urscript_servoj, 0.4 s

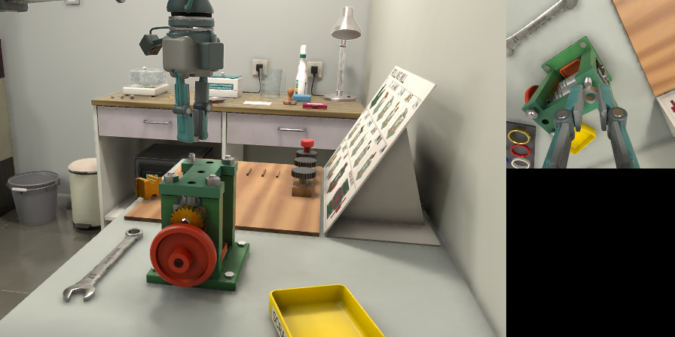R joints -8 96 126 126 0 -96 -142, 751 101 192, 0 0 -100, 49 87 0, 16. Torso joints 653. Base. Camera 931 -569 336, -13 95 -28, 99 14 3
servoj([-0.1433, 1.6786, 0.126, 0.126, -0.0019, -1.6771, -2.4815])
rq_move(212)
set_torso([0.653])
set_base([0.000, 0.000, 0.0000])

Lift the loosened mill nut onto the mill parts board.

servoj([-0.1892, 1.6723, 0.133, 0.133, -0.0034, -1.6723, -1.6567])
rq_move(254)
